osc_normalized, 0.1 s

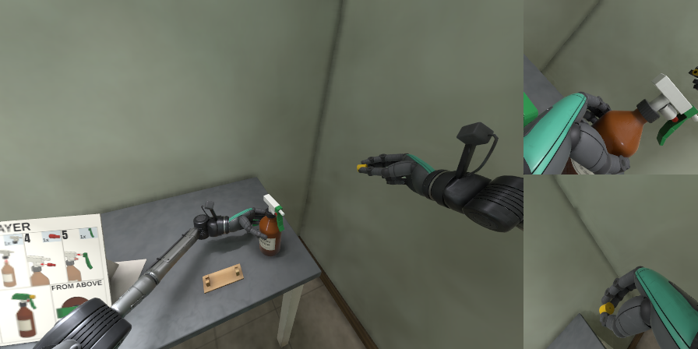R 503 -232 1203, 54 74 -40, 81 -58 1, 11, tips 15 33 124, 24 58 125, 6 60 125, -10 43 56, -22 42 51. L 496 9 968, -40 -91 -8, -92 40 0, 66, tips 16 -5 125, 21 -85 125, 4 -86 125, -12 -85 122, -27 -82 109. Base. Camera 100 6 1445, 82 6 -56, 7 -100 0

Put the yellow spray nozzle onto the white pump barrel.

[0.009, 0.075, 0.002, -0.025, -0.025, 0.139, 1.00, 0.000, 0.000, 0.000, 0.000, 0.000, 0.000, 0.000, 0.000, 0.000, 0.000, 0.000, 0.000, 0.000, 0.000, 0.000, -0.003, 0.000, 0.000, 0.001, 0.006, 0.134, -0.07, 0.000, 0.000, 0.000, 0.000, 0.000, 0.000, 0.000, 0.000, 0.000, 0.000, 0.000, 0.000, 0.000, 0.000, 0.000, 0.000, 0.000, 0.000]
